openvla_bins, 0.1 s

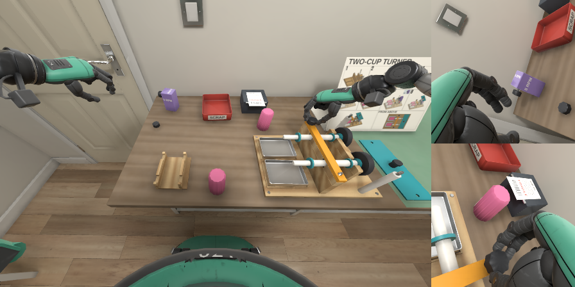R 360 -89 527, 1 62 79, -68 -57 46, 21, tips 14 29 124, 25 66 125, 5 64 125, -9 40 59, -21 40 54. L -349 -154 445, -7 25 97, -69 69 -23, 32, tips 15 -23 124, 23 -70 125, 6 -70 125, -10 -40 66, -22 -39 59. Base. Head 0 46. Camera 495, 0 -62 -78

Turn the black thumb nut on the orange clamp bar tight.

127 128 127 126 148 155 17 128 128 128 128 128 128 128 128 128 127 129 128 128 128 127 128 128 128 128 128 128 85 128 128 128 128 128 128 128 128 128 128 128 128 128 128 128 128 128 128 128 128
